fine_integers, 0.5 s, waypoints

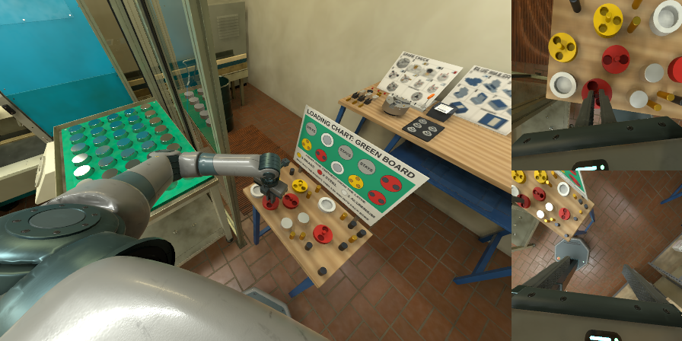R 333 -361 484, 0 0 -100, 0 -100 0, 128. L 526 145 72, 14 -3 -99, -22 -97 0, 13. Base. Head 25 50. Camera 125 31 763, 58 27 -77, 42 -91 0
33295,-36065,48397,-31383,5,-10,12800,52621,14542,7225,30987,-3523,2254,1281,0,0,0,4368,8714

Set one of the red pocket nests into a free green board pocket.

33303,-36072,48397,-31383,4,-22,12800,52336,14879,10997,30984,-3521,2246,0,-18,-14,4,4370,8715
